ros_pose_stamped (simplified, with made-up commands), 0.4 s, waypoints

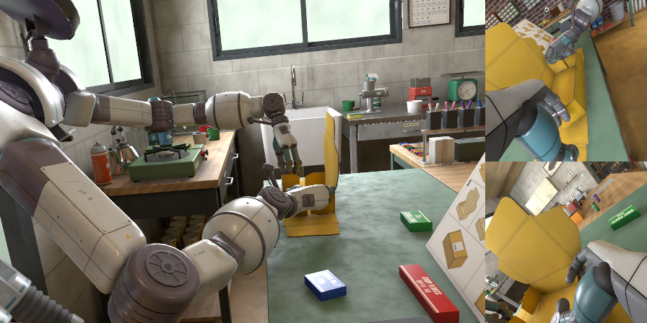R 785 33 883, 24 93 -26, 96 -27 -5, 19, tips 28 29 133, 29 81 134, 9 54 92. L 805 314 885, 1 -1 -100, -14 99 -1, 45, tips 21 -25 153, 30 -91 155, 6 -90 154. Base. Camera 388 -1119 1280, 17 96 -23, 98 -20 -9
right_pose: {position: {x: 0.7845, y: 0.0329, z: 0.8832}, orientation: {x: -0.641, y: -0.470, z: -0.471, w: 0.383}}
right_gripper: {position: 0.0187}
right_thumb: {thumb_x: 0.0284, thumb_y: 0.0287, thumb_z: 0.1332}
right_index: {index_x: 0.0286, index_y: 0.0814, index_z: 0.1337}
right_middle: {middle_x: 0.0086, middle_y: 0.0541, middle_z: 0.0916}
left_pose: {position: {x: 0.8048, y: 0.3142, z: 0.8846}, orientation: {x: -0.070, y: 0.998, z: -0.004, w: 0.005}}
left_gripper: {position: 0.0452}
left_thumb: {thumb_x: 0.0215, thumb_y: -0.0250, thumb_z: 0.1531}
left_index: {index_x: 0.0295, index_y: -0.0908, index_z: 0.1548}
left_middle: {middle_x: 0.0061, middle_y: -0.0903, middle_z: 0.1543}
base: {forward: 0.0000, left: 0.0000, turn_left: 0.000}

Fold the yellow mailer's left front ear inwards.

right_pose: {position: {x: 0.7893, y: 0.0296, z: 0.8624}, orientation: {x: -0.647, y: -0.455, z: -0.464, w: 0.399}}
right_gripper: {position: 0.0210}
right_thumb: {thumb_x: 0.0247, thumb_y: 0.0289, thumb_z: 0.1336}
right_index: {index_x: 0.0252, index_y: 0.0868, index_z: 0.1346}
right_middle: {middle_x: 0.0086, middle_y: 0.0540, middle_z: 0.0918}
left_pose: {position: {x: 0.8152, y: 0.2607, z: 0.8811}, orientation: {x: 0.062, y: 0.998, z: 0.001, w: 0.004}}
left_gripper: {position: 0.0460}
left_thumb: {thumb_x: 0.0209, thumb_y: -0.0244, thumb_z: 0.1537}
left_middle: {middle_x: 0.0064, middle_y: -0.0921, middle_z: 0.1547}
base: {forward: -0.0001, left: 0.0000, turn_left: 0.000}
